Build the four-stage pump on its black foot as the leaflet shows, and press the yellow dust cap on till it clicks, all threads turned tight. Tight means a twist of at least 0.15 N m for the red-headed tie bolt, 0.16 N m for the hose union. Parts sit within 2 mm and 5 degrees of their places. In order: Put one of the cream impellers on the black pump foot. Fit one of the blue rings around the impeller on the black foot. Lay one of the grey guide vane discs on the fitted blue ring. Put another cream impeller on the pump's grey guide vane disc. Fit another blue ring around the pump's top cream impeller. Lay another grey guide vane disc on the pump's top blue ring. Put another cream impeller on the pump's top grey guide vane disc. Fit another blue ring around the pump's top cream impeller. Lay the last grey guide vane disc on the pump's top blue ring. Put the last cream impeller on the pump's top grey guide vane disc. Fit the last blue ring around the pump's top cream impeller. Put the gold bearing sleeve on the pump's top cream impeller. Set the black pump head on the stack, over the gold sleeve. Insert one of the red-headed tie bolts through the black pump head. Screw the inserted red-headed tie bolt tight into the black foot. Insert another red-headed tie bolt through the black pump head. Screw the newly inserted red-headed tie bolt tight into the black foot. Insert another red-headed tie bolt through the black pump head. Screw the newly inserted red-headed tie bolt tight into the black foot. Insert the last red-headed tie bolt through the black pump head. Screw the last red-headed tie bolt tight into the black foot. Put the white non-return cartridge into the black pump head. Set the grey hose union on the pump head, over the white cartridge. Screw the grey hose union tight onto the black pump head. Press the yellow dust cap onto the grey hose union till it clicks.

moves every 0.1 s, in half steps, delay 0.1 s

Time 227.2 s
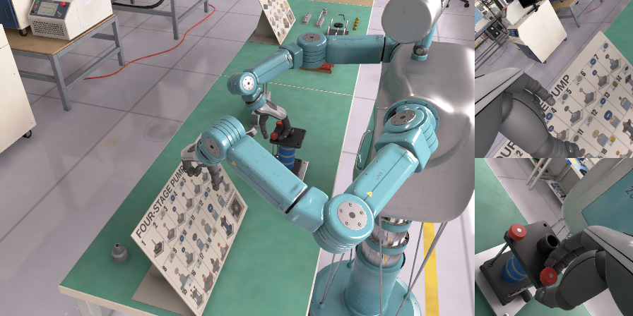C538 R530698535500600500600500503030t515524625i523569625m506570625e559641572 L480668445509599511579500439044t515494624i515413625m506456574e550647389

hold
R498498499
hold
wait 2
R502500501t500505499i500498500m500497500
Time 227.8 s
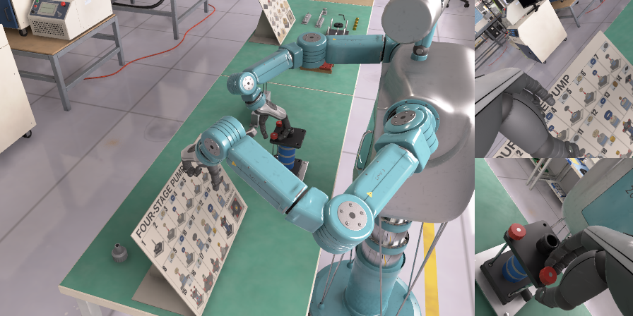C538 R529697535500600500600500503030t515524625i523569625m506570625e559640572 L480668445509599511579500439044t515494624i515413625m506456574e550647389

Rt500506499i500496500m500495500
R502500501t500506500m500495500
Ri500501500m500495500
R502500501t500503500m500499500
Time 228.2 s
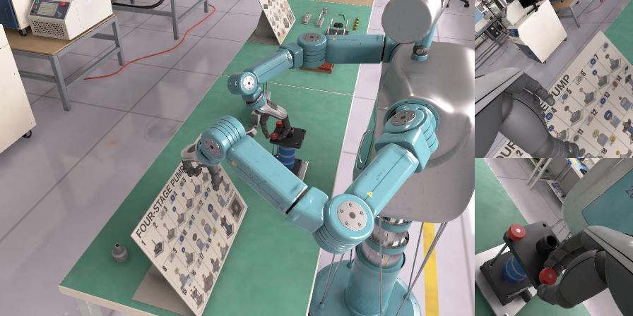C538 R530697535500600500600500503021t515530624i524567625m506565626e559640572 L480668445509599511579500439044t515494624i515413625m506456574e550647389

Rt501501499i500499500m500498499
Rt501506498i500495499m500497498
R500500500500508500500t501507498m500496498
R500502500500548500500
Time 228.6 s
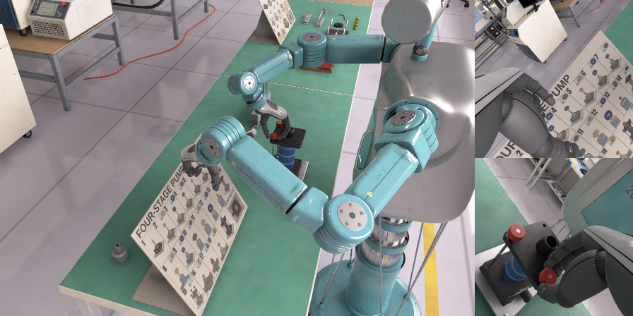C538 R530697535500600500600500501019t515531624i524566625m506564625e559641573 L480668445509599511579500439044t515494624i515413625m506456574e550647389

R499502502500592500500t501508498i499496499m500496499
R501500503500612500500t501510497i499495499e527508595
R501500503500618500500t502512497m500495499
R501500503498620499500t503513496i499494499e548500608
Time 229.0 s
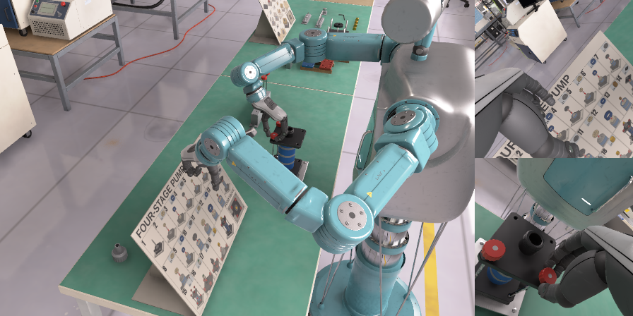C538 R530698535500600501573501432017t514532624i524565625m507563625e565643591 L479668445509599511579500439044t515494624i515413625m506456574e550647389

R502500501497618501500t503515495i499493498m499494497
R502500501497614501500t503516495i499492498
R502500501497608501500i499491498m499493498e553470572
R503500499498594499500t503516495e538448549
